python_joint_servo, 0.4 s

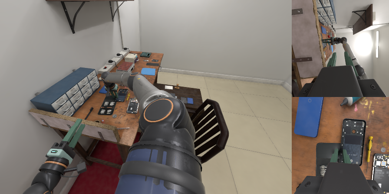R joints 62 60 -75 37 -106 63 -117, 451 -678 17, 7 -29 -95, -99 -14 -3, 14. L joints 51 0 -82 83 -116 2 -104, 388 -287 202, 18 -98 0, -1 0 100, 26. Torso joints 322. Camera 60 -82 591, 18 -74 -65, -97 -24 0
right.servo_j([1.076, 1.051, -1.301, 0.647, -1.854, 1.102, -2.039])
right.gripper.move(0.014)
left.servo_j([0.888, 0.008, -1.429, 1.457, -2.032, 0.030, -1.809])
left.gripper.move(0.026)
torso.move(0.322)

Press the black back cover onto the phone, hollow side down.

right.servo_j([1.071, 1.041, -1.301, 0.630, -1.851, 1.094, -2.046])
right.gripper.move(0.000)
left.servo_j([0.891, 0.007, -1.432, 1.454, -2.030, 0.028, -1.808])
